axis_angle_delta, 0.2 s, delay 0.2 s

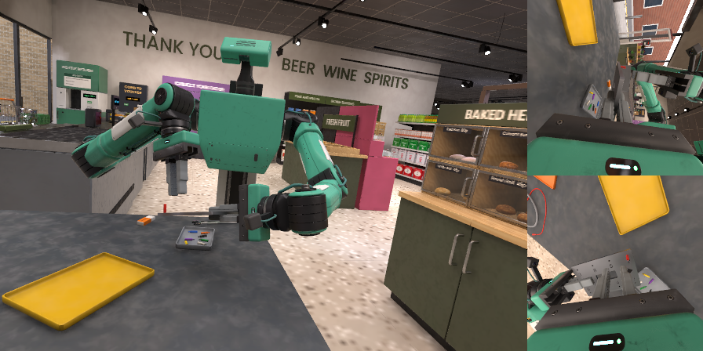R 660 -104 167, 35 18 -92, -55 -76 -35, 20. L 692 -11 132, -46 -85 -26, -32 -11 94, 6. Camera 1326 50 343, -98 5 -18, 3 99 11

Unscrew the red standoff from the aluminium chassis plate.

right position: -0.3 -1.7 -0.4; rotation: 0.28 0.19 -0.94 47.8
left position: 0.0 0.0 0.1; rotation: -1.00 0.03 0.08 0.3; gripper: 0.0
